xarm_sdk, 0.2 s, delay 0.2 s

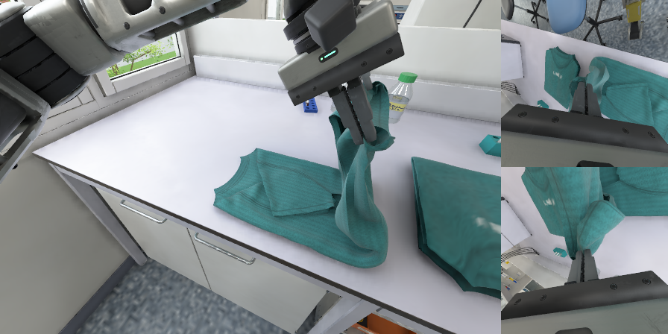R 552 -178 260, 5 -60 -80, 26 78 -58, 3. L 356 -113 264, -18 -55 -81, 25 77 -58, 2. Base. Head 6 41. Camera 124 8 397, 75 7 -66, 10 -100 0
right.set_servo_cartesian([551.7, -178.3, 260.2, -144.1, 11.0, 169.6])
right.set_gripper_position(23)
left.set_servo_cartesian([355.8, -113.4, 264.2, -144.5, 0.2, 161.9])
left.set_gripper_position(17)
base.move(0.0, 0.0, 0.0)
head.move(5.7, 41.3)

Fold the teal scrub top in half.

right.set_servo_cartesian([551.1, -176.0, 283.4, -144.5, 12.5, 170.2])
right.set_gripper_position(12)
left.set_servo_cartesian([352.8, -110.0, 291.6, -144.5, 0.1, 161.9])
left.set_gripper_position(14)
